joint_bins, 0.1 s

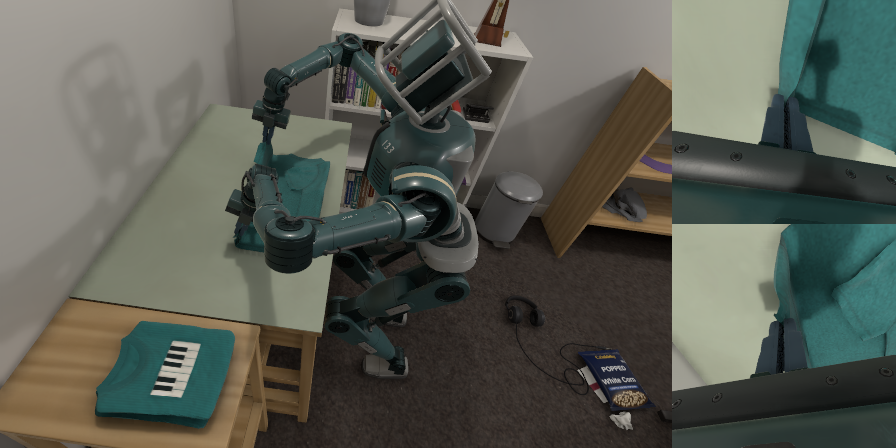R joints 112 44 -110 103 -84 77 -33, 496 -198 127, 19 0 -98, -98 0 -19, 4. L joints 102 41 -111 112 73 -69 -14, 486 156 53, 35 1 -94, -94 0 -35, 4. Torso joints 227. Base. Camera 204 852 826, 2 -71 -71, -99 -12 9

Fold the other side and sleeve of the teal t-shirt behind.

129 134 128 141 123 127 135 3 128 130 127 136 118 127 137 3 128 128 128 128
